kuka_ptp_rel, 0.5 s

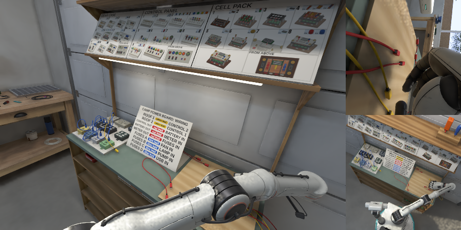R joints 37 70 38 -75 -149 46, 671 -225 47, 50 61 -62, -78 63 -1, 10, tips 25 45 154, 25 89 156, 9 62 105, -14 57 94, -30 55 84. Torso joints 489. Base. Camera 15 -239 662, 78 48 -40, 55 -84 6

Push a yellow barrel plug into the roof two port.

PTP_REL {A1 0.31, A2 3.55, A3 -1.11, A4 -0.23, A5 1.59, A6 -3.93}
GRIP(9.7)
